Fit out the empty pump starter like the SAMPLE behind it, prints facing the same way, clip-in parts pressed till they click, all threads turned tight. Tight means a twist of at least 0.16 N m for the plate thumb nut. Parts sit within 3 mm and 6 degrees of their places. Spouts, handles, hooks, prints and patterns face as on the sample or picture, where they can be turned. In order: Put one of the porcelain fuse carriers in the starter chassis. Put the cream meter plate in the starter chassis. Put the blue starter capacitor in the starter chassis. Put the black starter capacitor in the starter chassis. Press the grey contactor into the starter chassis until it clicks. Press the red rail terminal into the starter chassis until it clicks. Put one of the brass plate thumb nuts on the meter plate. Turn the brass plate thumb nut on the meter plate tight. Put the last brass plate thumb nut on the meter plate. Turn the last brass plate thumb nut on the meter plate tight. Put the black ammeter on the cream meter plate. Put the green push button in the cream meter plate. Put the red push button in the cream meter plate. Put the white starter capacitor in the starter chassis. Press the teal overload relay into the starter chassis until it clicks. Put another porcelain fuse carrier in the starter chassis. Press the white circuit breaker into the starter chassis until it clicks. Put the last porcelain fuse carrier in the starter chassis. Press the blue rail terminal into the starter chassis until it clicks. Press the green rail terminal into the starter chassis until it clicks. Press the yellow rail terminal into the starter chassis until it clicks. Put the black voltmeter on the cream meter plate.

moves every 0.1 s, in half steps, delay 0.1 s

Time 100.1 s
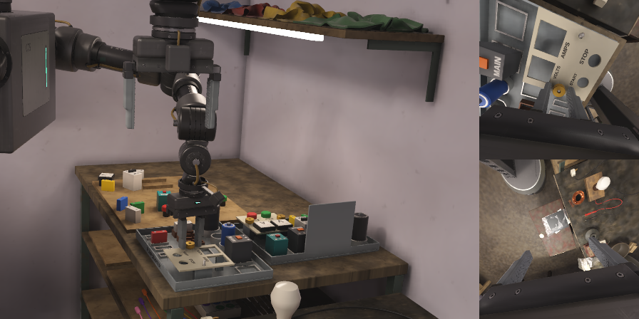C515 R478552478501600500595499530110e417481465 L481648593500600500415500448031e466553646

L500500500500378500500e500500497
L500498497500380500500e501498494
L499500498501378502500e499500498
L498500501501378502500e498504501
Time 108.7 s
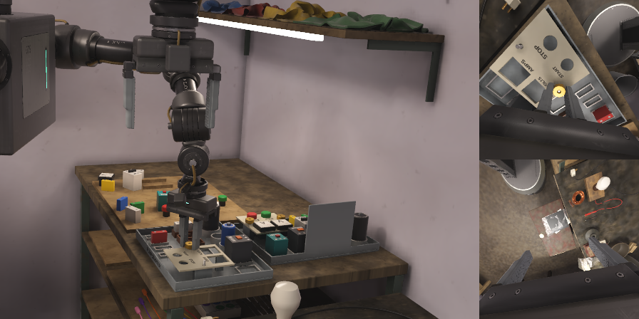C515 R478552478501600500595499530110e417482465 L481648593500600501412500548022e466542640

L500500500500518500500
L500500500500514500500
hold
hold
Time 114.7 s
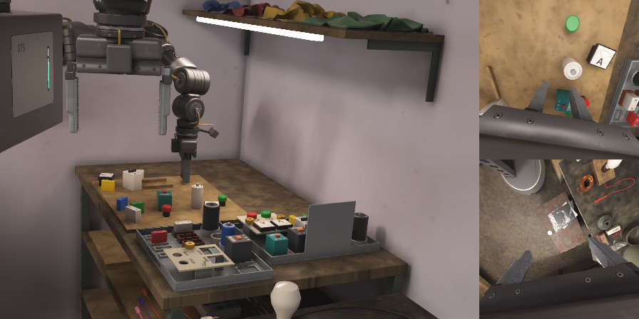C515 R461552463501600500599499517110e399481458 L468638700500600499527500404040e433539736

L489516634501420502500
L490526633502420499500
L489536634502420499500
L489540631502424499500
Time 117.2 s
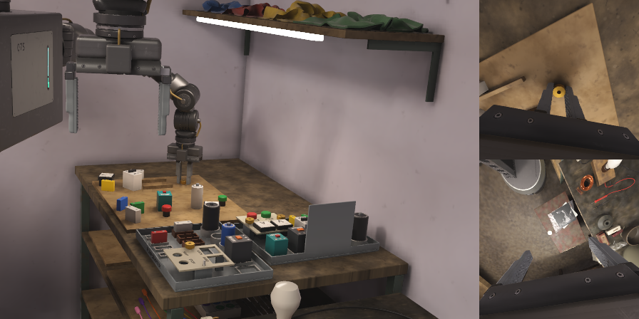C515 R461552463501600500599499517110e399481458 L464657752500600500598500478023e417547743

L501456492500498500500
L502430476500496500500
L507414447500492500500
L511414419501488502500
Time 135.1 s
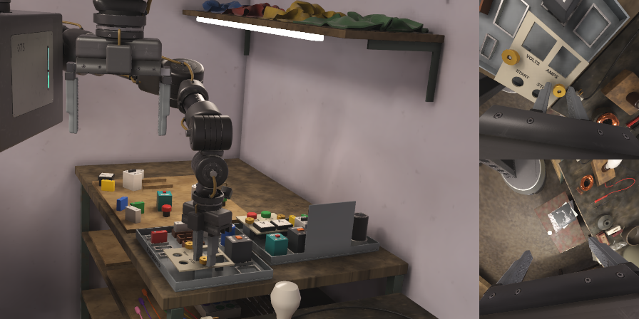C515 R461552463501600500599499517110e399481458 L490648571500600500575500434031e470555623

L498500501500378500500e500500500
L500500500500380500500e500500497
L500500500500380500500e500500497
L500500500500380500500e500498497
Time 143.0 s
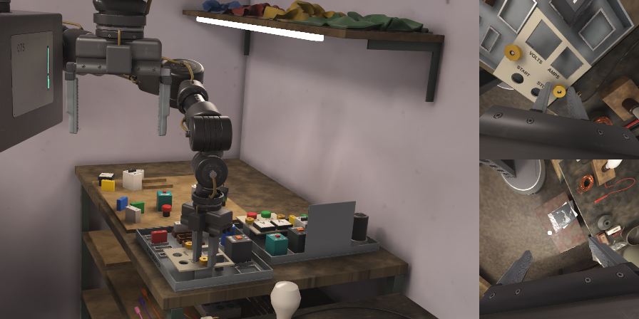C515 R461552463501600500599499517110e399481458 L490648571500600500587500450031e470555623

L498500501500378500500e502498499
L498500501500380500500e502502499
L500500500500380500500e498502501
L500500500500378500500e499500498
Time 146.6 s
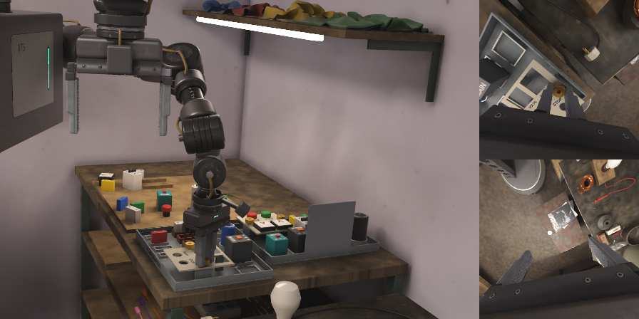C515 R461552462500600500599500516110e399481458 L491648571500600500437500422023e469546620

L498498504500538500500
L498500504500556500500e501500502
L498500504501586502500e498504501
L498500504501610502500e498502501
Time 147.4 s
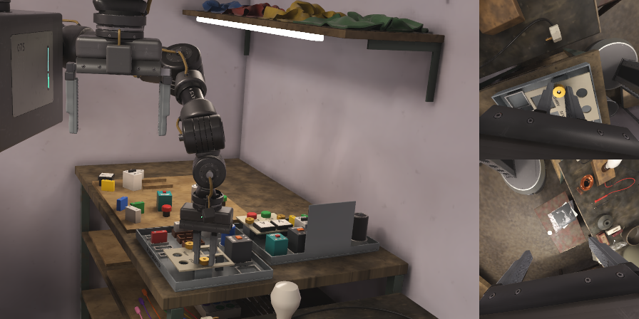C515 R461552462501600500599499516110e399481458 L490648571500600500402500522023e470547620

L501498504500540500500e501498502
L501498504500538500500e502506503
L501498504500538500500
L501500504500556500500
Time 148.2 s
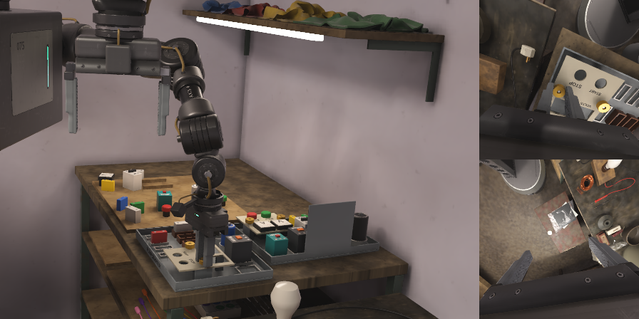C515 R461552462501600500599499516110e399481458 L490648571500600500449500586030e469543618

L500498500
hold
hold
hold
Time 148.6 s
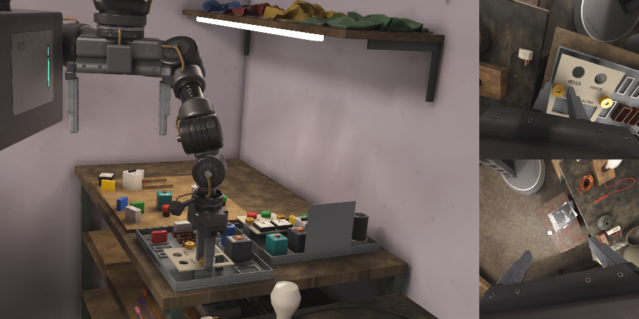C515 R461552463501600500599499517110e399481458 L490648571500600500454500589031e469542618

hold
hold
L501500502500452500500
L500500500500406500500
L500500500500382500500
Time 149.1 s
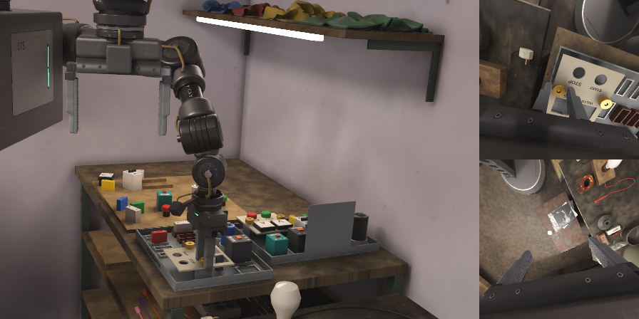C515 R461552463501600500599499517110e399481458 L490648571500600500452500588031e469543619

L500500500500380500500
L500500503500380500500
L498500501500380500500
L500500500500380500500
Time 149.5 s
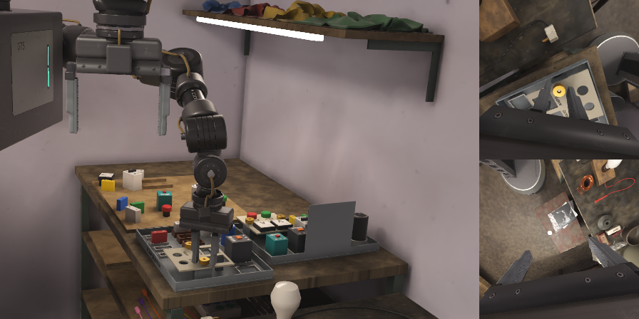C515 R461552463501600500599499516110e399481458 L490648571500600500401500515031e470550622

L500500500501380502500
L500500500500380500500e501518502
L500500500502380499500e498504501
L500500500500380500500e502498499
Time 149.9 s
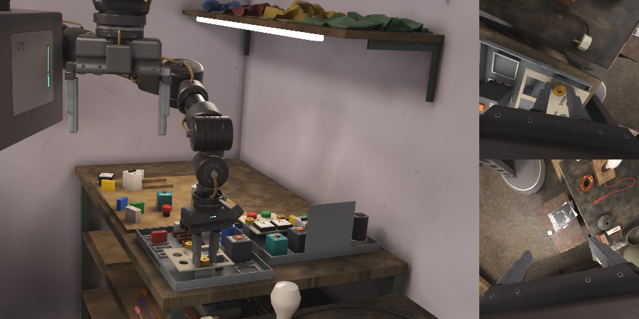C515 R461552463501600500599499517110e399481458 L490648571500600500424500435031e470555623

L500498500500380500500e500500497
L498500501500380500500e502502499
L500498500500378500500e500500500
L500500500500380500500e498502501
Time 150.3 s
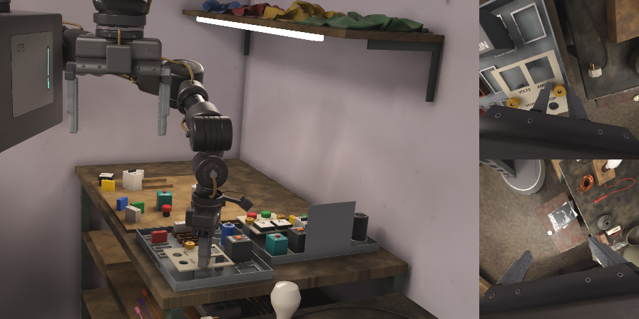C515 R461552463501600500599499517110e399481458 L490648571500600500498500400031e470555623

L500500500500380500500e500500497
L498500501500380500500e502498499
L498500501500380500500e502498499
L501498502500380500500e500500500
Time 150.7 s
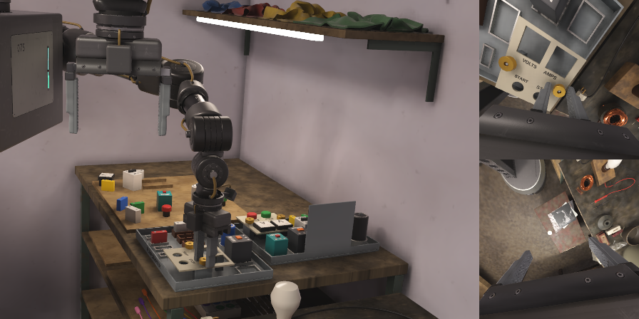C515 R461552463501600500599499517110e399481458 L490648571500600500567500426031e470555623

L501500502500378500500e500502497
L500500500500380500500e500500497
L498500501500380500500e502502499
L500498500500378500500e500500500
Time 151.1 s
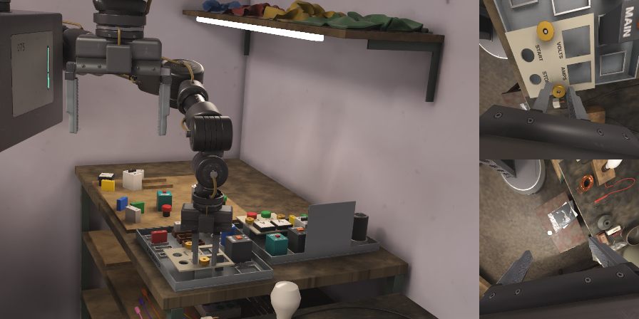C515 R461552463501600500599499517110e399481458 L491648571500600500599500511031e470555623

L500500500500378500500e498500501
L500500500500378500500
L498500501500386500500
L498500501500426500500
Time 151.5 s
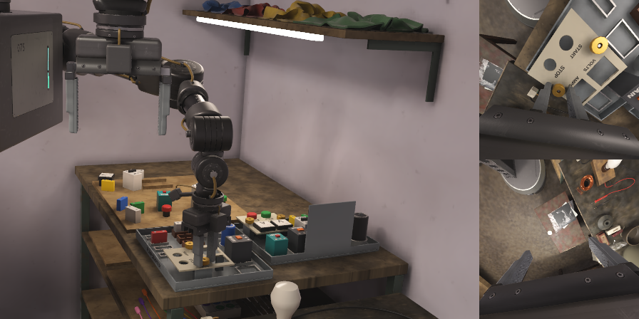C515 R461552463501600500599499516110e399481458 L491648571500600500557500582031e469556623

L501500502500472500500
L500500500
hold
hold
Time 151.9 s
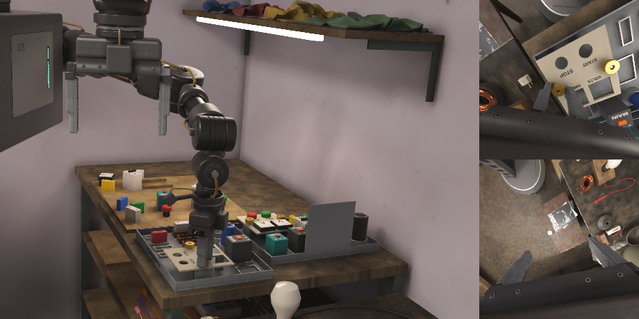C515 R461552463501600500599499517110e399481458 L491648571500600500527500596031e469559624

L500500500500546500488e502482496
L500500500500594500500
L500498500500618500500
L500498503500620500500
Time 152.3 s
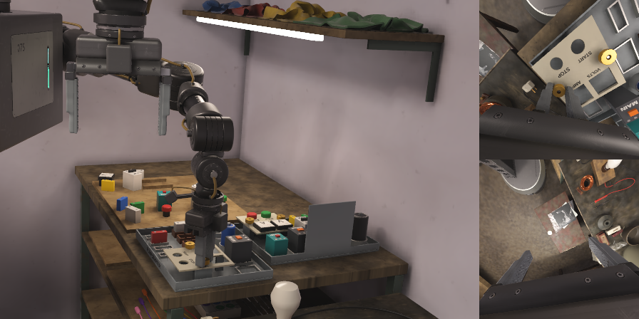C515 R461552463501600500599499516110e399481458 L490648571500600500555500583023e469556623

L500498503500620500500
L500498503500614500500e501466492
L498498501500588500500
L498498501500560500500
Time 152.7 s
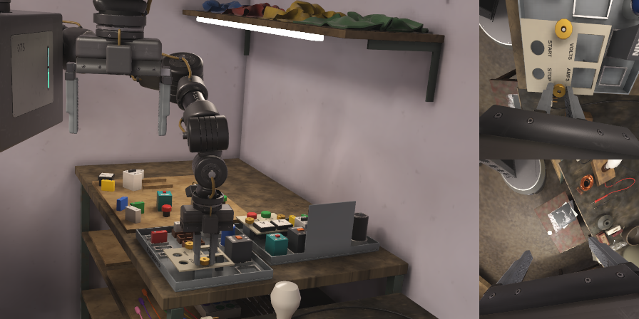C515 R461552462501600500599499516110e399481458 L490648571500600500597500525023e470550622

L498498501500542500500
L498498501500540500500
L498498501500540500500
L498498501500544500500
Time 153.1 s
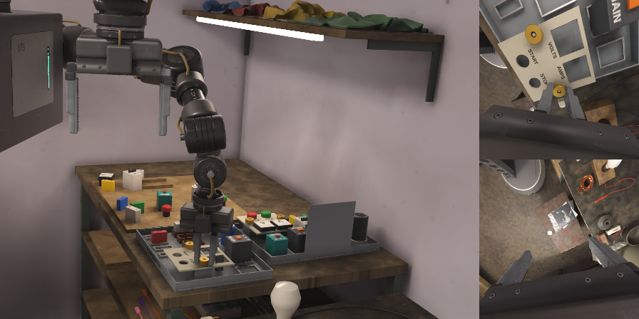C515 R461552462500600500599500517110e399481458 L490648571500600500598500479023e470548621

L498498501500570500500e501494494
L498498501500598500500e500502500
L498498501500614500500e502506499
L498498501500618500500e500502500
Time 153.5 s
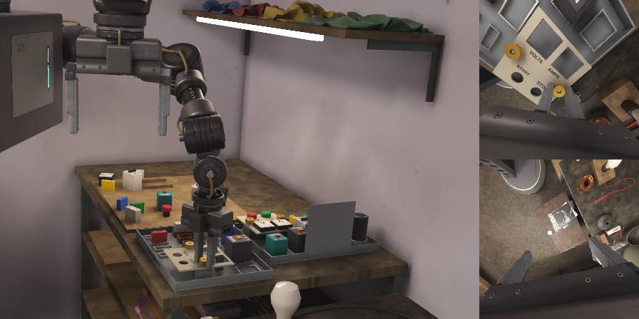C515 R461552462501600500599500516110e399481458 L491648571500600500576500435023e470547620

L498498501500620500500e499496498
L498498501500620500500e500502500
L498498501500620500500e500502500
L498498501500618500500e498498501
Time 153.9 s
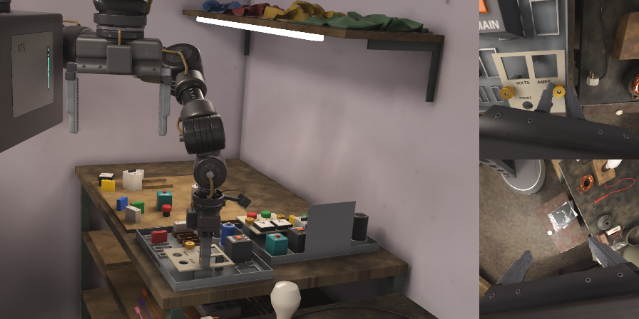C515 R461552462501600500599499517110e399481458 L491648571500600500503500400023e469547620

L500498503500620500500e500496500
L500498503500616500500e501504504
L500498503500588500500
L500498503500560500500
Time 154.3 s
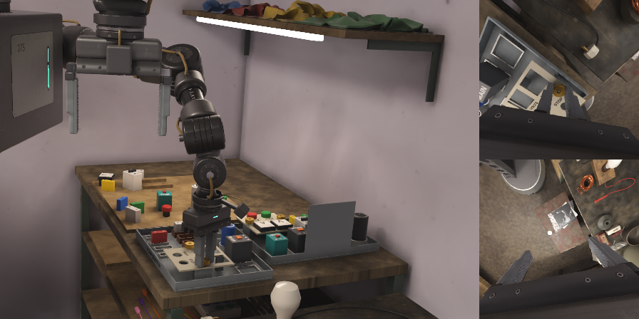C515 R461552462501600500599500517110e399481458 L491648571500600500429500430023e469547620

L500498503500542500500e502500499
L500498503500538500500
L500498503500538500500
L500498503500544500500e500496500
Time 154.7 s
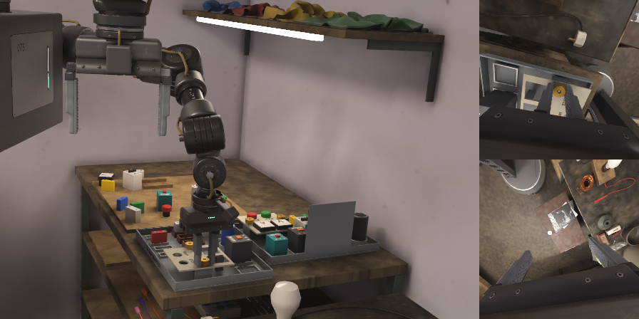C515 R461552462501600500599499517110e399481458 L490648571500600500410500457023e469547620

L500498503500570500500e501500502
L500498503500600500500e501502504
L500498503500616500500e501500502
L500498503500618500500e501502502
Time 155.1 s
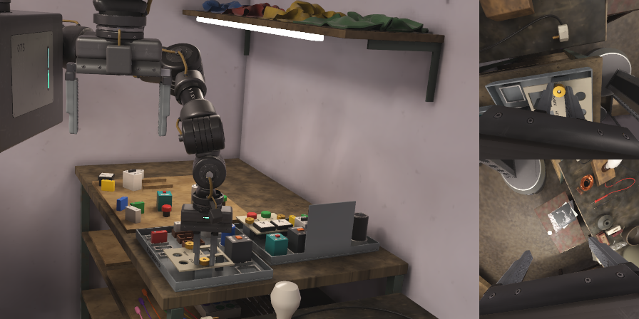C515 R461552462501600500599500517110e399481458 L490648571500600500400500508023e469547620

L500498503500618500500
L499500498500462500500e497498500
hold
hold
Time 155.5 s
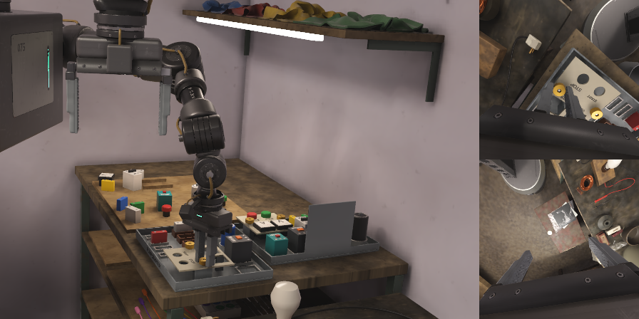C515 R461552463501600500599499517110e399481458 L491648572500600500419500559023e469546620

hold
L499500498
L499500498498504501490
L499500498498514501500
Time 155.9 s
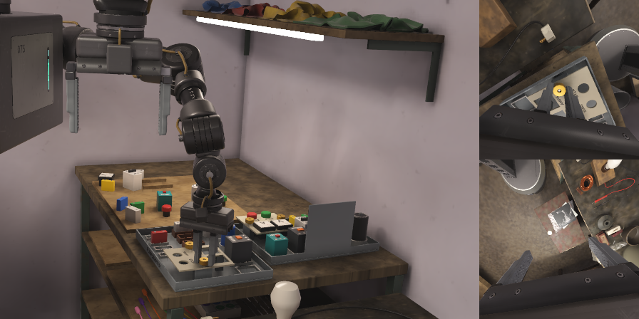C515 R461552463501600500599499517110e399482458 L491648572500600500405500533023e469547620

L499500498500522500500
L499500498500526500500e498506504
L499500498500526500500
L499500498500526500500
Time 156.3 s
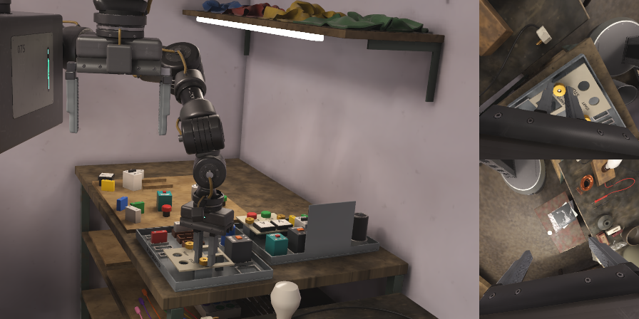C515 R461552463501600500599500517110e399481458 L491648572500600500410500545022e469546620

L496500498500522500500
hold
L496500498498504501500
L496500498498502501500
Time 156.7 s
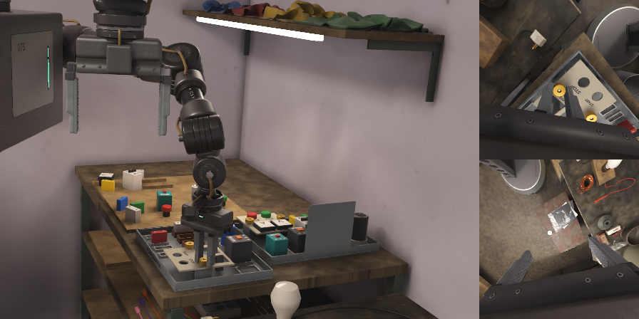C515 R461552463500600500599500516110e399481458 L491648571500600501417500556022e469546619

hold
L497500500500502500500
L497500500500506500500
L497500500500512500500
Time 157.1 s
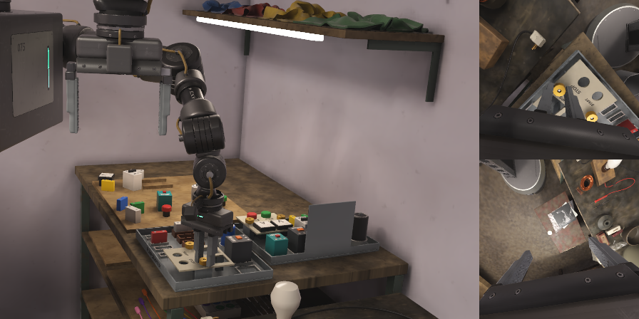C515 R461552463501600500599500517110e399481458 L491648571500600500418500557022e469546620

L497500500500516500500
L497500500500518500500e501506502
L497500500500512500500
L497500500498506501500
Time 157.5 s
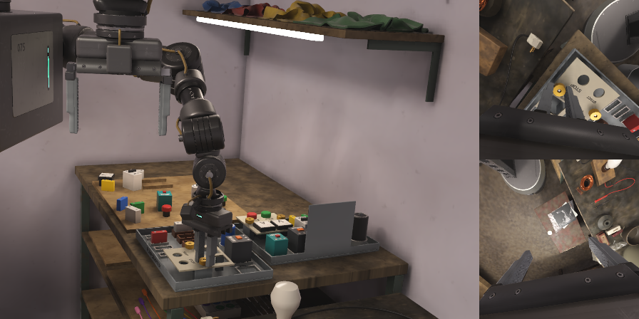C515 R461552463501600500599500517110e399481458 L491648571500600500425500566022e469546620

hold
hold
L497500500500508500500
L497500500500514500500
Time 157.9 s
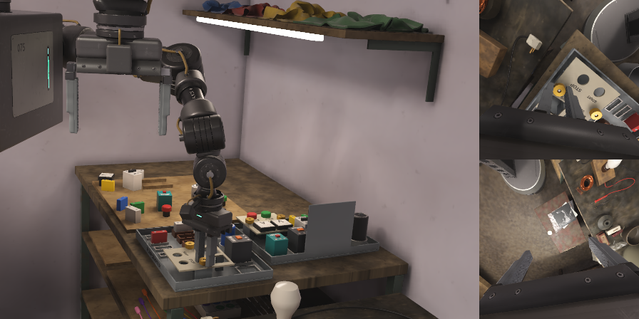C515 R461552463501600500599500516110e399481458 L491648571500600500426500567022e470546620

L497500500500518500500
L497500500500518500500
hold
hold
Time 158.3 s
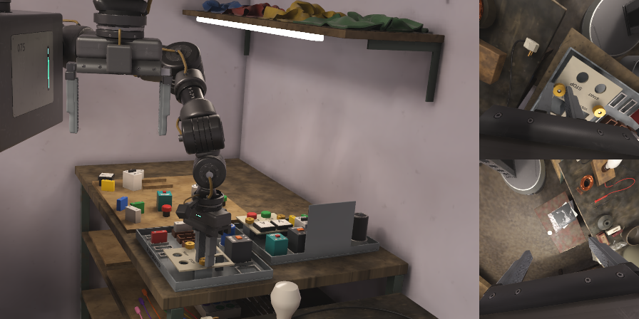C515 R461552463501600500599500517110e399481458 L491648571500600500433500574022e469546620

hold
L497500500500498500510
L497498500500494500509
hold
hold
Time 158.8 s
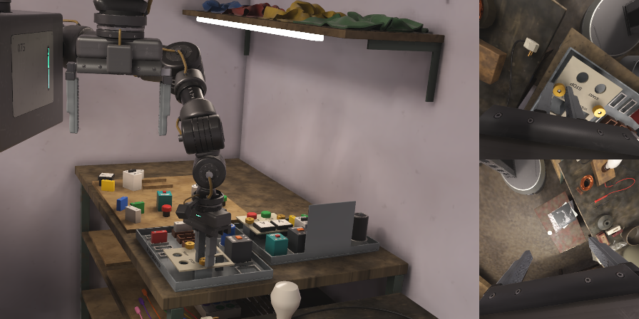C515 R461552463500600500599500517110e399481458 L490648571500600500432500573030e469546620

hold
L501496502
L501488502
L501478502
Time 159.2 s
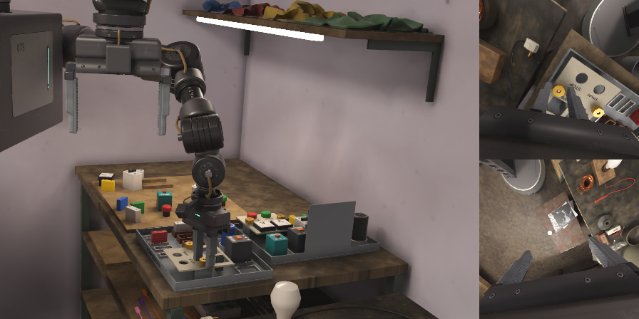C515 R461552463501600500599499516110e399481458 L490647571500600500432500573031e469545620

L500454500
L498432501
L498424501
L499434506500498500500
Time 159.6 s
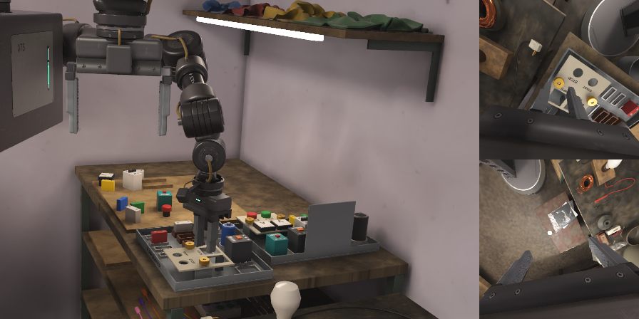C515 R461552463501600500599500517110e399481458 L490639571500600500432500573031e470539621

L500458520500488500500
L500482540501474502500
L501496572500454503500
L500500600498436501531
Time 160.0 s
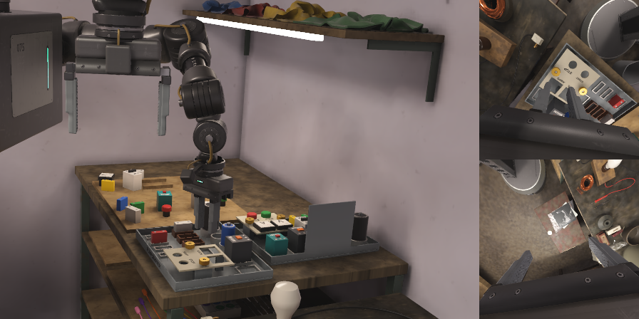C515 R461552462501600500599499517110e399481458 L490630577500600500423500564031e472532627

L500502623500422500500
L499502634500414500500
L499500634500412500500
L497500632498412501500
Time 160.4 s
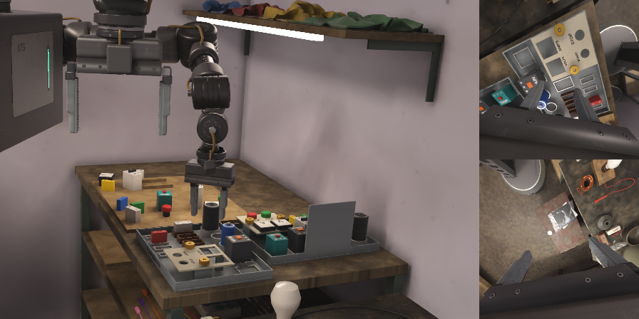C515 R461552463501600500599499517110e399481458 L490630601501600499401501514062e476534651

L499502634501412502500
L499502634501412502500
L500502636501410502500
L500500633498412501500
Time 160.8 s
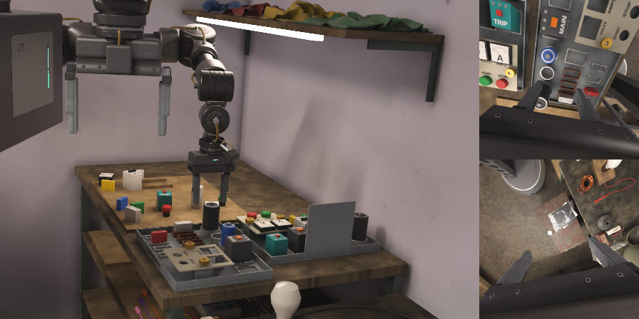C515 R461552462501600500599499516110e399481458 L490630629500600500412500453062e474536678

L499502634500412500500e453502613
L499508634500412500500
L499524634501412502500
L498544630501416502500
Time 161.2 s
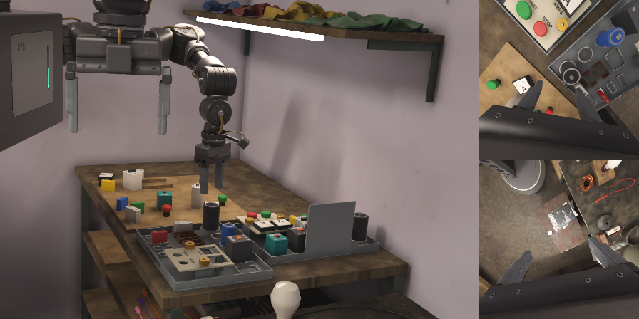C515 R461552463501600500599499516110e399481458 L490631656500600499456499410062e464538702

L500558613501426502500
L500562590500440500500
L499548558500462500500
L499528531502480499500
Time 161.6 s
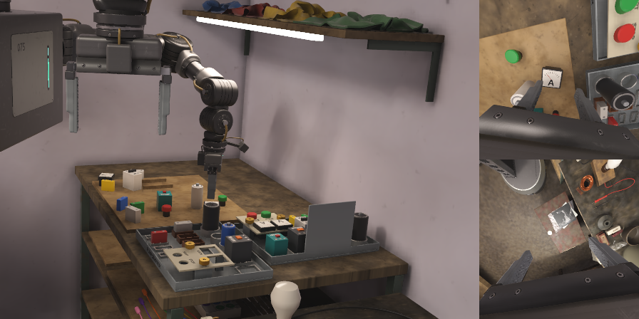C515 R461552463501600500599499517110e399481458 L489643677499600499503499400062e454545717

L500510510
hold
L502500499500500500500
hold
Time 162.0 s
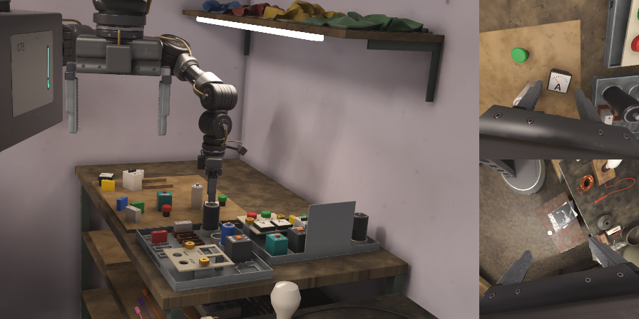C515 R461552462501600500599499516110e399481458 L489645680500600500508500400062e452547719

hold
L503508500
L506518501
L503528500
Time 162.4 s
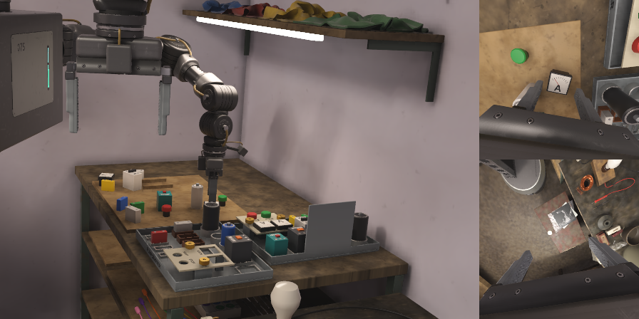C515 R461552463501600500599499517110e399481458 L490646680500600500509500400062e453547718

L500534500
L500526500
L500514500500500500471
L500504500
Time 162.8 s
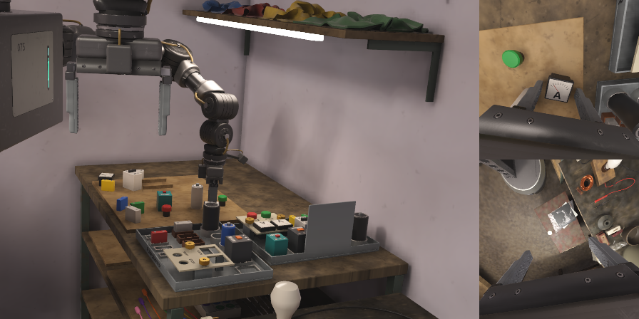C515 R461552463501600500599500517110e399481458 L490652680500600500509500400062e453551717

hold
hold
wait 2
L500498500
L500492500
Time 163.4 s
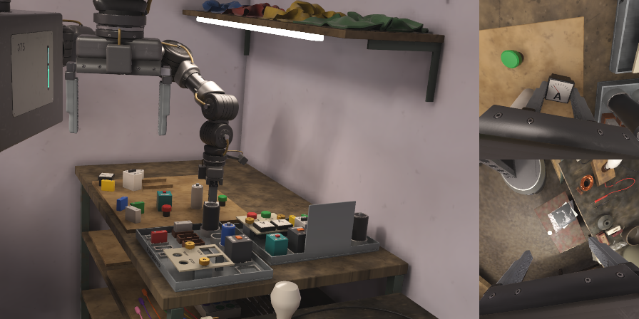C515 R461552463501600500599499517110e399481458 L490652680500600500509500400045e454551717

L500480500e501484502
L499452498e499468506
L498426491e497454510
Re500500503 L501408469500498500500
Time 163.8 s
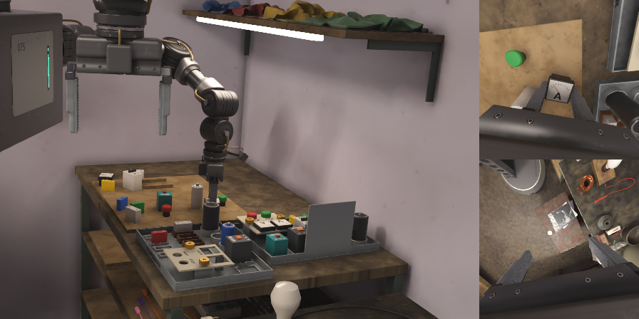C515 R461552463501600500599500516110e399481458 L490649680500600500509500400045e453548717

L503408445500496500500
L508424408500492500500e540448450
L506456385501488502500e555464423
L511476369501488502500e564464399
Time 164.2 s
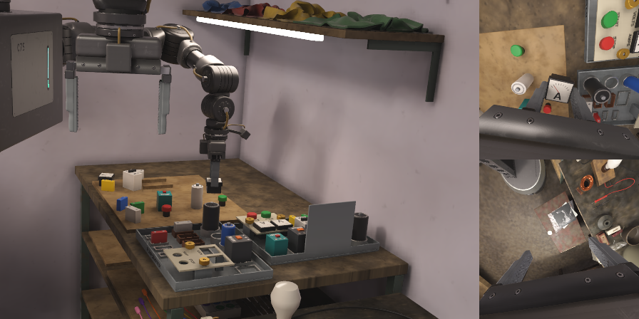C515 R461551463501600500599499516110e399481458 L491632672501600499511499401045e457538713

L511492366500488500500e559478393
L511498366500488500500
L507500367498486501500
L509498366498486501500
